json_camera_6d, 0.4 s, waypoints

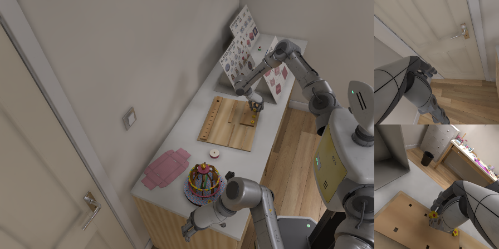R 437 -99 1775, 4 68 74, 94 22 -25, 16, tips 16 33 134, 26 66 135, 7 65 136, -11 46 63. L 58 338 909, 7 68 73, 97 -21 10, 104, tips 9 10 133, 25 -112 135, 6 -113 135, -11 -113 131. Base. Camera 1310, -7 -68 -73
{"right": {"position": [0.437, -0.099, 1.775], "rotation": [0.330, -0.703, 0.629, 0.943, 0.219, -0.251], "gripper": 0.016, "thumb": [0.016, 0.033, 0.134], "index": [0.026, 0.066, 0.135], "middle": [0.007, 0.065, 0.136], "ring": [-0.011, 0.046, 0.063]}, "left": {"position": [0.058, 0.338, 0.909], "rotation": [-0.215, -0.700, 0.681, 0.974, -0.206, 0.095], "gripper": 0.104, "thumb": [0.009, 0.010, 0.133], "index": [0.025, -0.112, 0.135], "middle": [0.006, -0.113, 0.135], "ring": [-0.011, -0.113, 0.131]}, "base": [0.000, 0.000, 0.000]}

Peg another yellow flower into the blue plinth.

{"right": {"position": [0.379, -0.067, 1.714], "rotation": [0.444, -0.682, 0.582, 0.895, 0.302, -0.329], "gripper": 0.000, "thumb": [0.015, 0.040, 0.132], "index": [0.025, 0.062, 0.134], "middle": [0.007, 0.063, 0.135], "ring": [-0.011, 0.046, 0.062]}, "left": {"position": [0.058, 0.338, 0.909], "rotation": [-0.215, -0.701, 0.680, 0.974, -0.207, 0.095], "gripper": 0.104, "thumb": [0.009, 0.010, 0.133], "index": [0.025, -0.112, 0.135], "middle": [0.006, -0.113, 0.135], "ring": [-0.011, -0.113, 0.131]}, "base": [0.000, 0.000, 0.000]}
